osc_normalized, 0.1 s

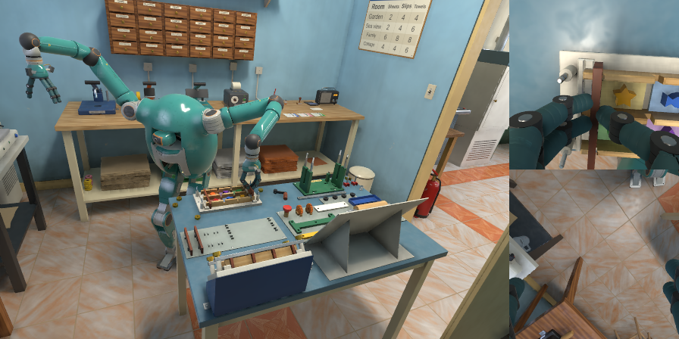R 373 -481 407, 0 0 -100, 0 100 0, 126, tips 0 -75 146, 12 74 147, -12 74 147. L 240 492 87, -2 3 -100, 59 -81 -4, 2, tips 0 11 145, 12 -9 146, -12 -9 146. Base. Camera 1453 743 805, -88 -17 -45, -24 97 9

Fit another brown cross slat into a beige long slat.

[0.000, 0.000, 0.000, 0.000, 0.000, 0.000, -1.00, 0.000, 0.000, 0.000, 0.000, 0.000, 0.000, 0.000, 0.000, 0.000, -0.003, -0.005, -0.019, 0.012, -0.006, -0.001, 1.00, 0.000, 0.000, 0.000, 0.000, 0.000, 0.000, 0.000, 0.000, 0.000, 0.000, 0.000, 0.000]
